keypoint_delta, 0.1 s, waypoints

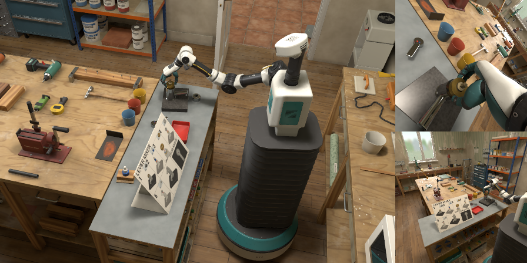R -130 1463 1826, 1 100 1, -97 1 -23, 43, tips 15 17 124, 24 76 125, 6 75 125, -10 41 57, -21 41 52. Base. Camera 1607, 2 72 70, 100 -2 0

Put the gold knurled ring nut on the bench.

R501499502466501519531500474t501521496i499490498m500491498r500500500l500500500 B500500500
